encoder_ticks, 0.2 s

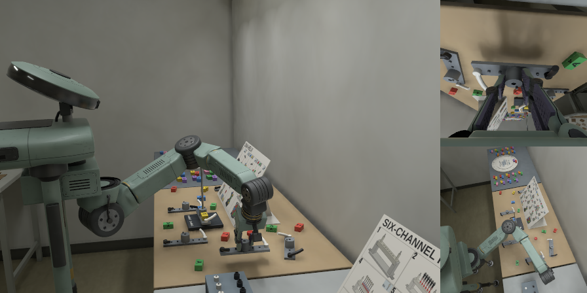R joints -18 116 95 104 75 111 18, 645 -152 930, 9 52 -85, -99 16 0, 30. Torso joints 613. Base. Camera 157 -1210 1478, 36 91 -20, 93 -37 -2
1839,3368,3124,3231,2901,3306,2248,30,613,0,0,2048

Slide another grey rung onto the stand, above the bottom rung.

1792,3385,3094,3270,2912,3302,2303,1,614,0,0,2048
